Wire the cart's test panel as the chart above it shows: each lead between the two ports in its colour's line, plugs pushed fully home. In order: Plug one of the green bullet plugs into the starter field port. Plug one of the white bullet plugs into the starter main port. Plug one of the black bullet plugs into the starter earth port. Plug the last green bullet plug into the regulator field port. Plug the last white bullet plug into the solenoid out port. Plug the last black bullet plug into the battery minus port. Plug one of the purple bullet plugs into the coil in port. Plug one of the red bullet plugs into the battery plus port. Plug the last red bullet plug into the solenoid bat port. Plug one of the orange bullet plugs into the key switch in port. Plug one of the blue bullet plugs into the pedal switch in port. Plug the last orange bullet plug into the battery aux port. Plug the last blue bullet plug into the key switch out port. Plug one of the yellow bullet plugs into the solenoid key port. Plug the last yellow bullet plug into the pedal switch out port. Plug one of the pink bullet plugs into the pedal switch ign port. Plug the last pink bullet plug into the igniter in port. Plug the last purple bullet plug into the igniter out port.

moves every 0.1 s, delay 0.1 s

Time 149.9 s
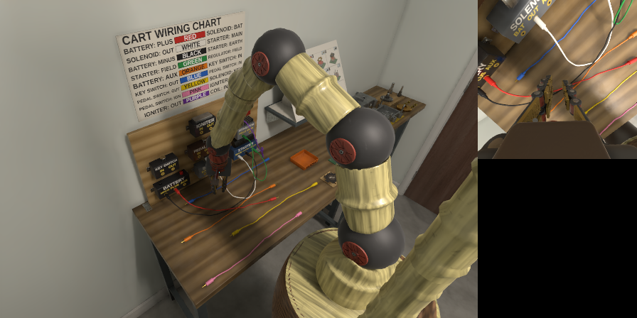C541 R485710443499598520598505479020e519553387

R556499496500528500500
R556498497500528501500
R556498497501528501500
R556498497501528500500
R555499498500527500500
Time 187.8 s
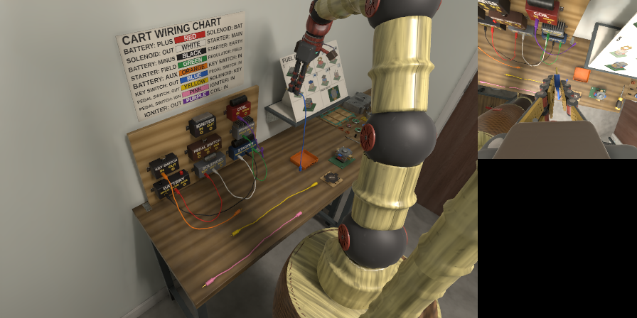C541 R548623489485598511559500580011e564527379

R462510476500503499500
R460510474500503500500
R463512477500502501500
R466515479500502501500
R465519479500503501500
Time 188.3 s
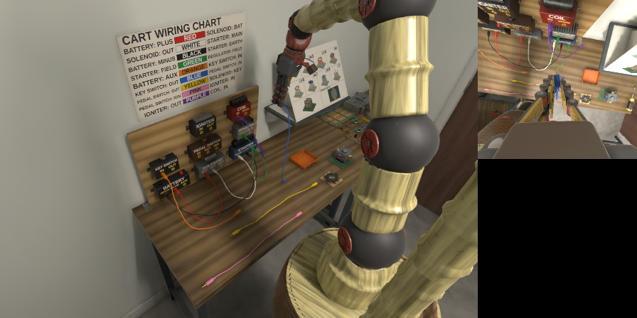C541 R529629478486598512563499578011e558525372

R461521478500503501500
R459524476500503500500
R459525476500502500500
R461527477500502501500
R462528479500503501500
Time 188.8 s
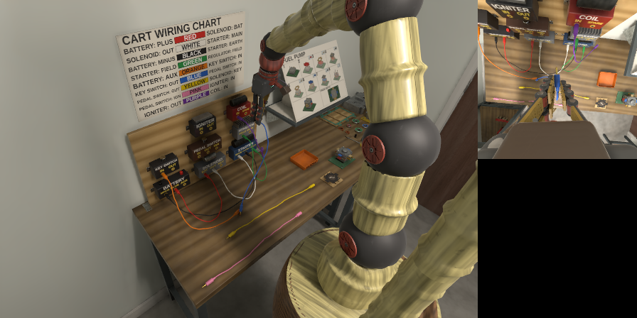C541 R508643467488598513567499574011e550526371

R463531481499503501500
R464533483500503501500
R465535485500503501500
R466536486500503501500
R466538488500502501500
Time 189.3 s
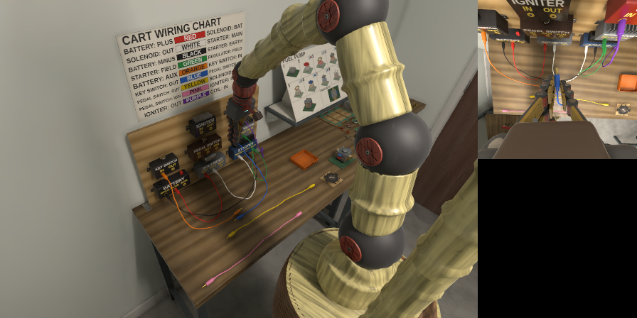C541 R486664457488598513572499569011e539532376

R466538490500502501500
R466537496500503501500
R467535502500503501500
R472529510500503501500
R478520516
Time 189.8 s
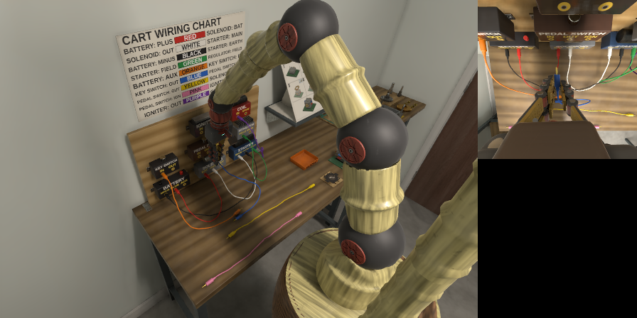C541 R468684456489599513576500566011e524544386

R485511516501501501500
R491506512
R494502508
R495500506
R497500503
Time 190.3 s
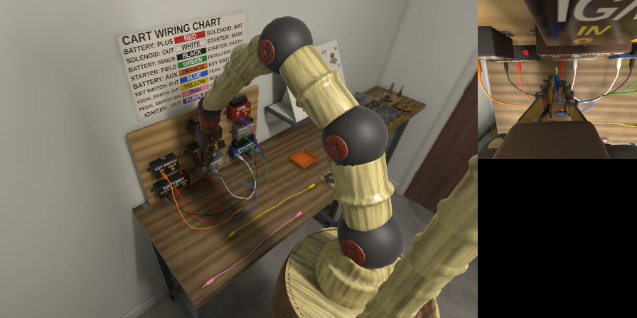C541 R462688463489598514576500565011e519550391

R499500501
hold
hold
hold
hold
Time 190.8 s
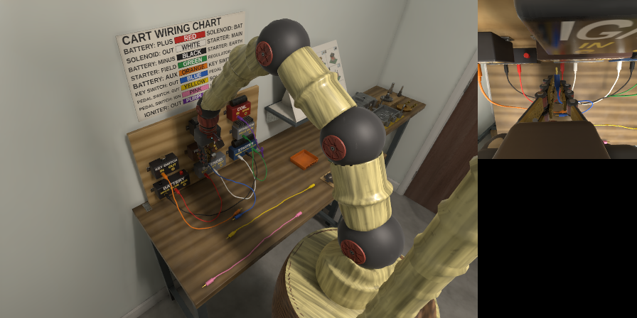C541 R462689463489598514576500565011e519550391

hold
R500498499
hold
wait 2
R500498499500502500500
R498499500500503500500
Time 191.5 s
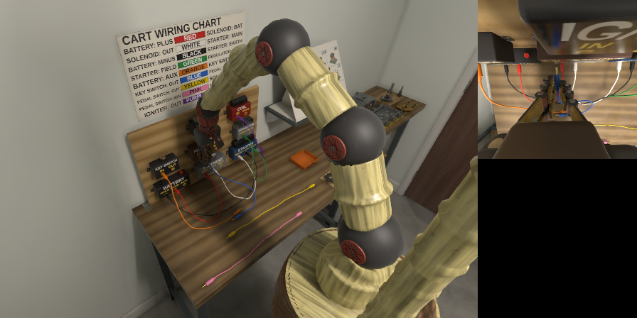C541 R461689463489598514577500564011e519550391

R497499502
R497499504
R497498505
R497498504
R496498504
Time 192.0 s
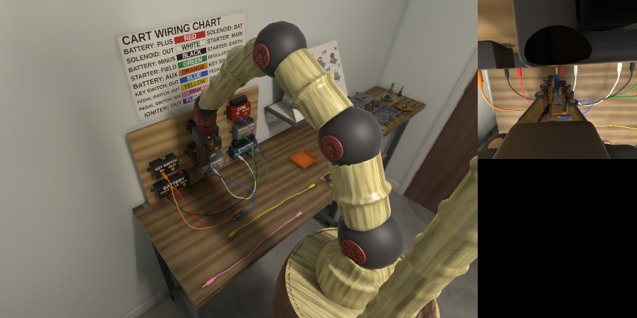C541 R459689466489598514578500563011e518552393

R496498504
hold
hold
R499498501
hold
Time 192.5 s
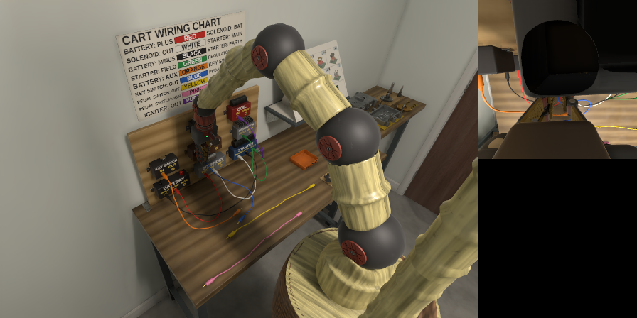C541 R458689466489599513578500563011e517553393

R499498502
R497498504501500501500
R494498507
R494498508502500502500
R493498509
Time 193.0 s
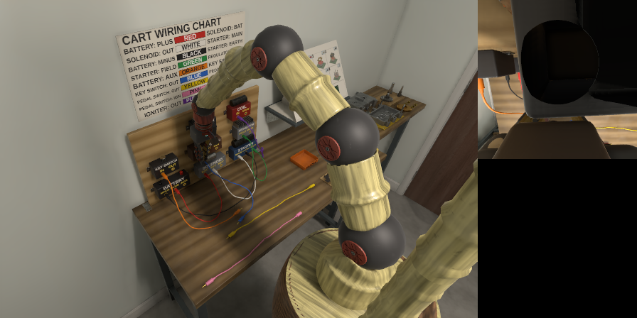C541 R457689468489598514578500563011e516554394

R491498511
R490497512503500502500
hold
R493497509
R497497505502500502500
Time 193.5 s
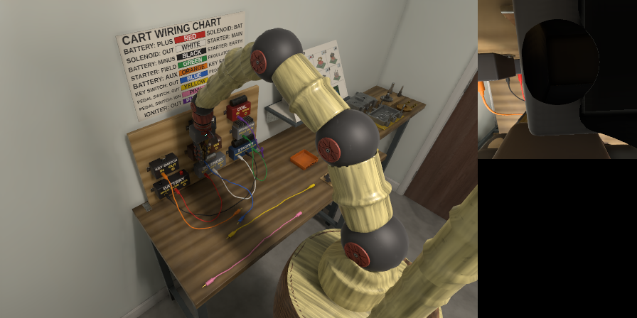C541 R457689468490599514578500563011e515556396

R500498500501500501500
R501498499
Re497496504
hold
hold
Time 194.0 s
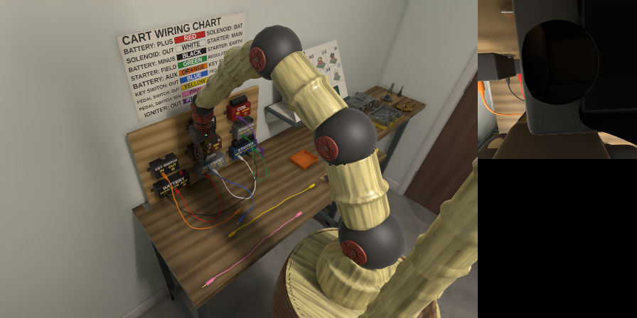C541 R457689468489598514578500563011e516554395

R501498499500500501510
R501498499500500501509e495501506
Re495501504
R501498499501500500500
hold
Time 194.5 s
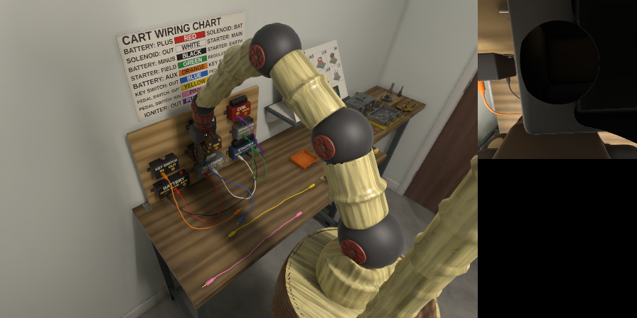C541 R457689469489598514578500563015e516553395

hold
hold
hold
R501493498
R503487496500501501500
R508482491500504502500
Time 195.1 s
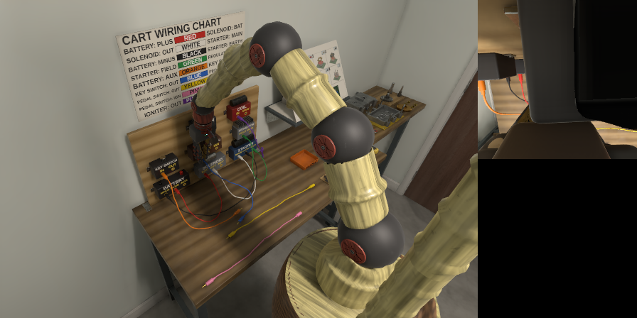C541 R457686468488598514579501562020e517551394

R514482483500509502500
R522489474500515501500
R528498466500521501500
R532503462500525501500
R534504460499527501500
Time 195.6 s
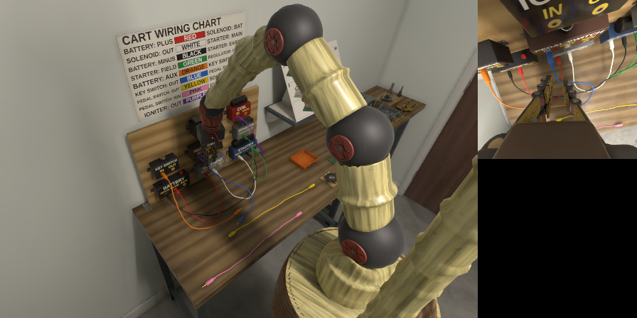C541 R471683452491598518595503530020e524541383

R535504459499527501500
R535504459499528502500
R534507461499528502500
R532512466499528501500
R528522475499527501500
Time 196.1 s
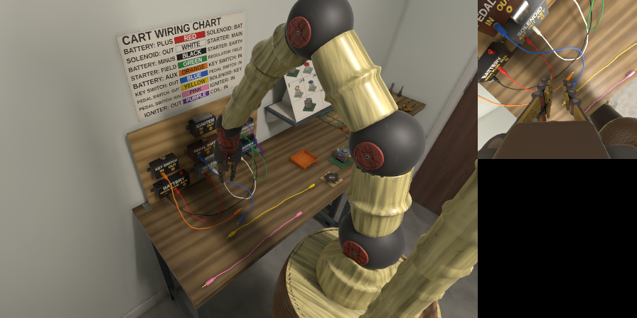C541 R488687433497598520599506484020e531535372

R524532484500527501500
R519539494500527501500e485524517
R513540501500525501500e482528523
R507534506500521501500
R501525508501517501500
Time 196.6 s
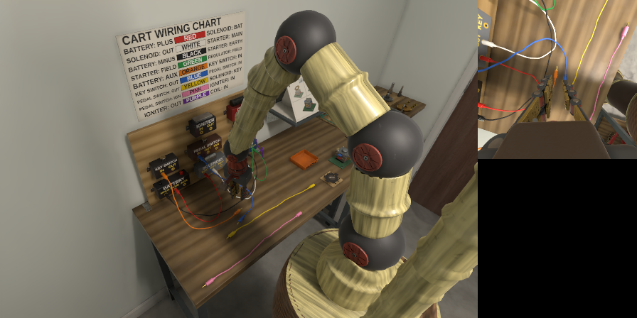C541 R496708431505598520581507442020e525547380

R499514507501511501500
R499508503501506501500
R500503501501503501500
hold
R500498500500500500500
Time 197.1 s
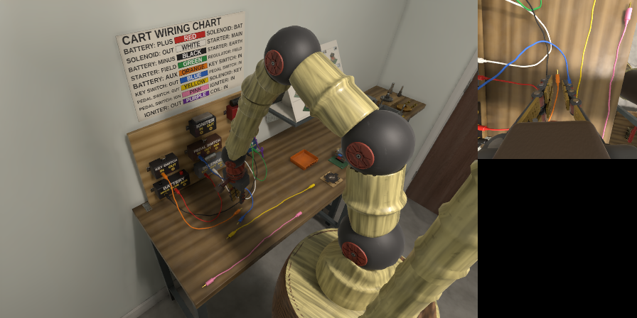C541 R495712433507598520573509433020e522551383

hold
hold
R501503499
R500509498
R498519498
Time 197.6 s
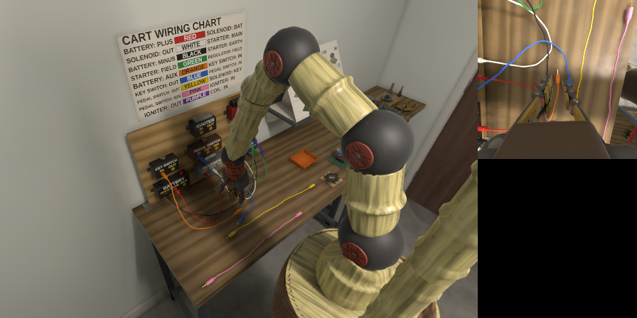C541 R495715433507598520573508433020e521553384

R496527498
R496533498
R496533498
R498527499
R499517500
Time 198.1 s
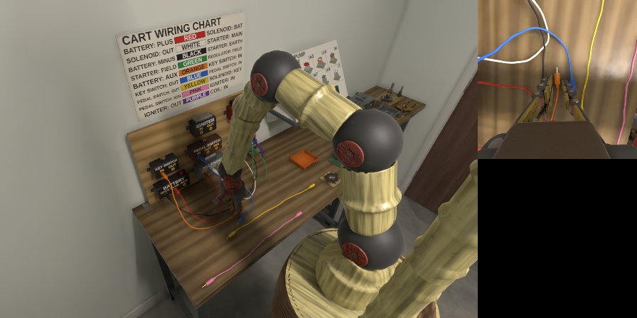C541 R493731433507598520573508433020e516567388

R501510500
R501507499
hold
hold
R500501500500500500479
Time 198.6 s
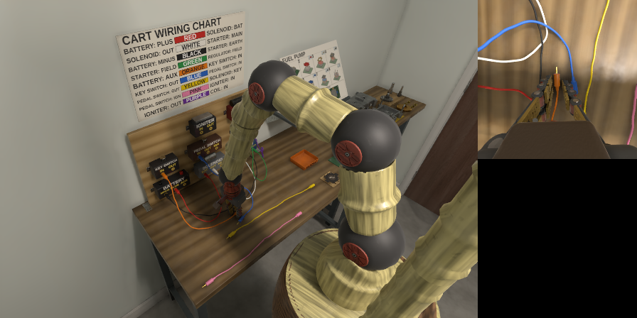C541 R493735433507598520573509433020e515570389

hold
hold
hold
hold
hold
hold
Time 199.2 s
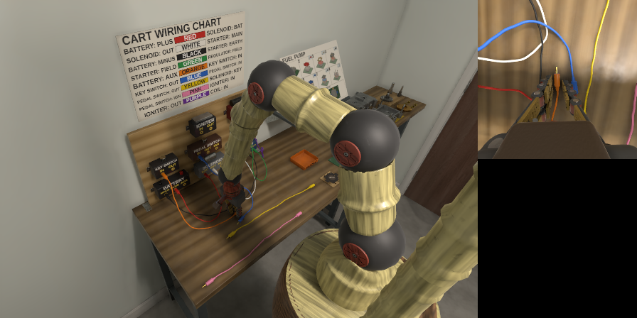C541 R493735433508598520573508433021e515570389

hold
R502500498
hold
hold
hold
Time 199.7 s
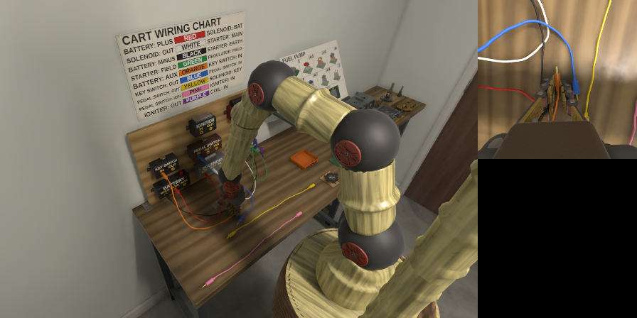C541 R492735433507598520573509433012e515570389

hold
hold
R503495498
R503488496
R503477494500498500500
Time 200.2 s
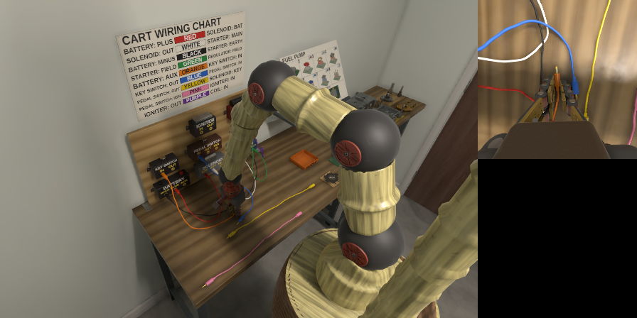C541 R493733433507598520573509433011e516568388

R506471488500495500500
R509471478500488499500
R509475468499481498500
R498475466499477498500
R484474471499475499500
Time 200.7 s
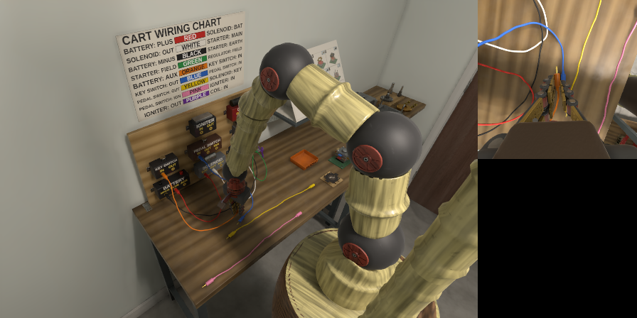C541 R495719420503598522589508454011e522554376

R470474479498475498500
R461476487498475498500
R458484501499474498500
R460494515499474499500
R464502528499475499500
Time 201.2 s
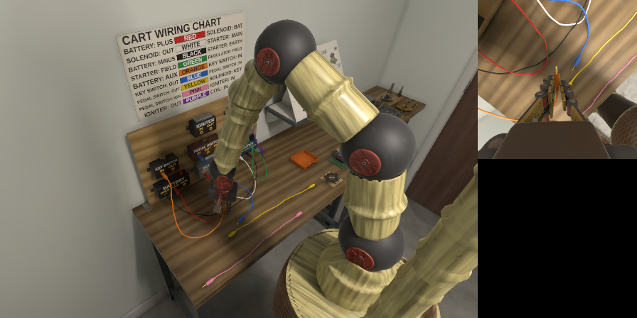C541 R477709416497598520600504495011e513546375

R466506536500475499500
R466508538501475499500
R467508537501475500500
R469507534502476500500
R472506532502479500500
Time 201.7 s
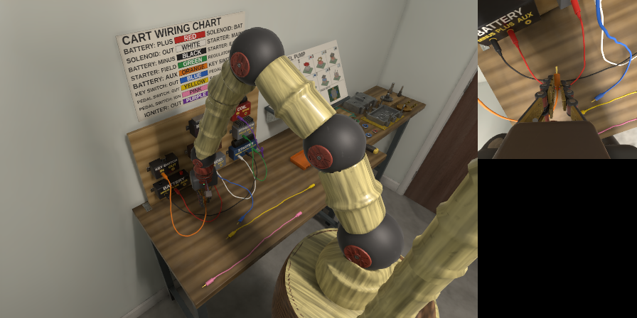C541 R458714434491598516592501540011e504556388

R477505526501483500500
R482503521501486500500
R487502515501491500500
R491500511501495500500
R494501508
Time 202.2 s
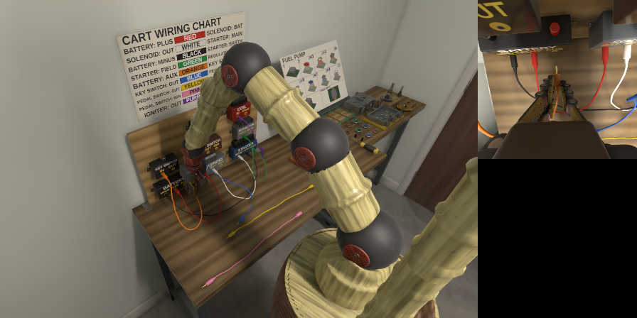C541 R447717446488598515579500562011e500563394

R495500507
hold
R500499501
hold
hold
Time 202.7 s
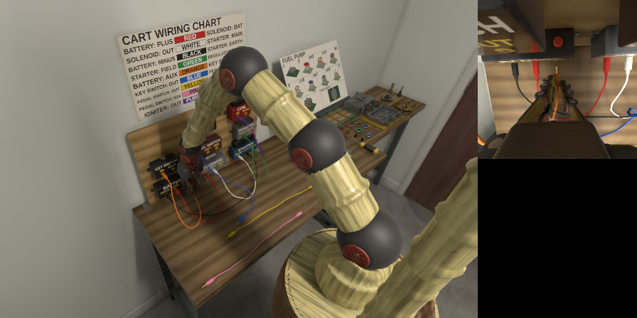C541 R445717448488598515578500563011e500565394

R501499501500499500500
R500499502500498500500
R499499503
R498498504
R498498505
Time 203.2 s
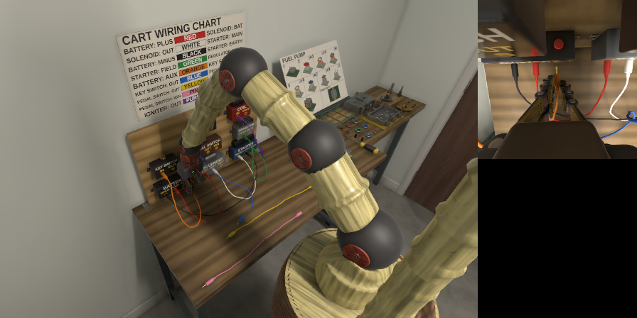C541 R444718450488598515577500564011e499566395

R497498505
R497499505
R497498505501500501500
R498498503
hold
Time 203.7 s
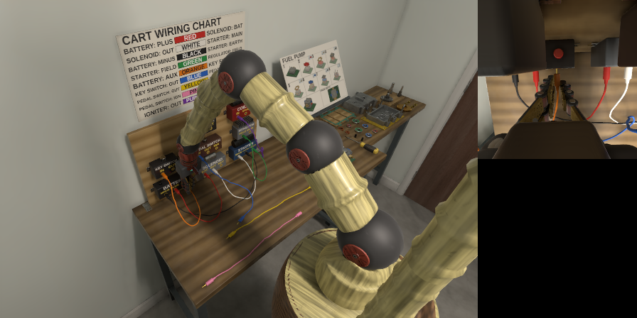C541 R442718452488598515577500564011e499567396

hold
R497498505
R494498508501500501500
R493498509502500502500
R493498509
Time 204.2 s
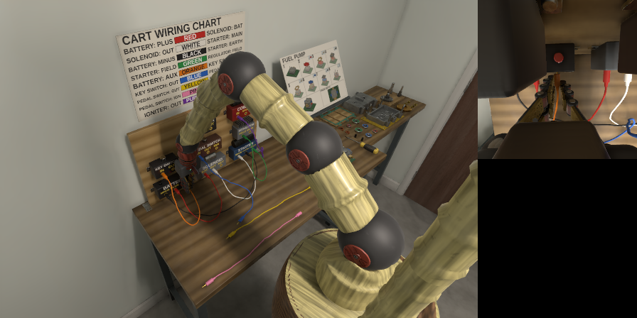C541 R441718453487598515577500564011e498568397

R491497511
R490497512503500502500
R493497510
R493496509
R497497505501500502500
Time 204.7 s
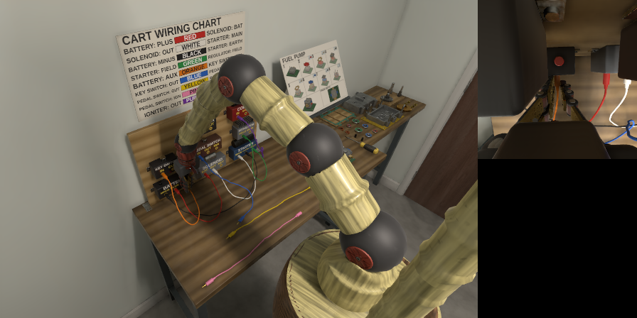C541 R440718454488598516577499564011e497570397

R500498500500500501500
R501498499
hold
hold
R501498500500500501510
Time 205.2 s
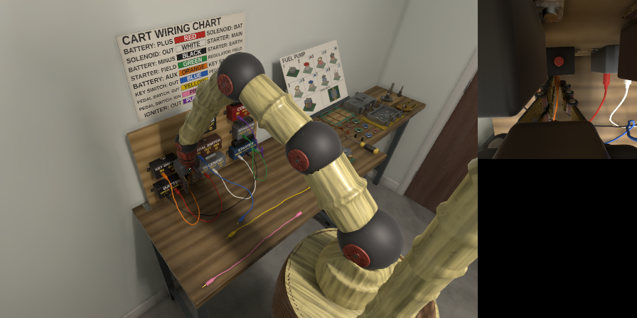C541 R440718454488598515577500564011e498568397

R501498500500500501509
hold
hold
hold
hold
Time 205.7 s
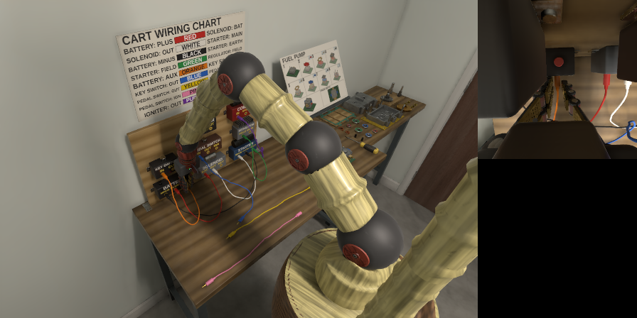C541 R440718454487598515577500564020e498568397

hold
hold
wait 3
R502493498
R503486497
R506475496500497500500
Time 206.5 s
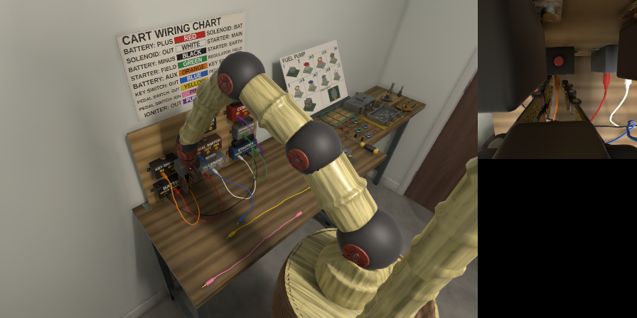C541 R441717454487598515577500564020e499566396

R509467494499492500500
R513459492499485500500
R516456490499479500500
R520456489499475500500e521472492
R524460486498473500500e522474492
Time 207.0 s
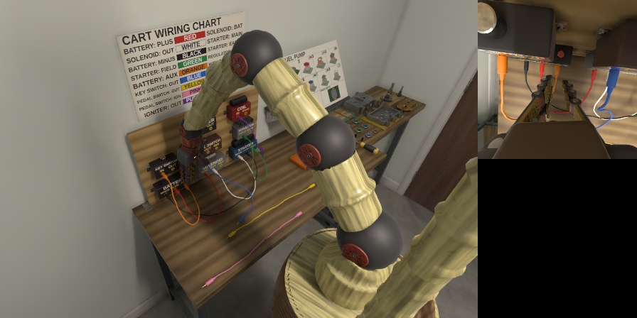C541 R448695449483598510554501584020e510550390

R529471481498472500500e521479493
R535485476498472500500e520485494
R540496471498472500500e518488496
R544503468498472499500e516491497
R545506467498472499500e515493498
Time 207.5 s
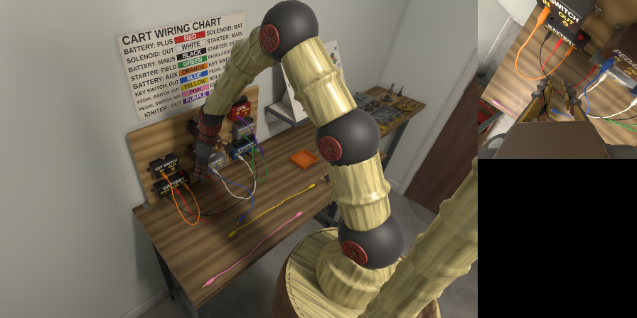C541 R464687438480598499510504599020e523539385

R544506467498472499500e514494499
R544506468498472499500e512495499
R543508470498472499500e510498501
R538514479498472499500e505505509
R531522489498472499500e497513518
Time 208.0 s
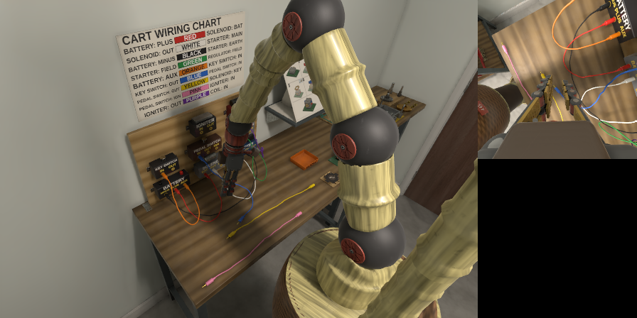C541 R487692422484598487459506591020e531536384

R521530503499474498500e490523528
R513535513499476498500e485530533
R508532515499479499500e486530530
R506526513500484499500e490525524
R505516508501490500500e493518516
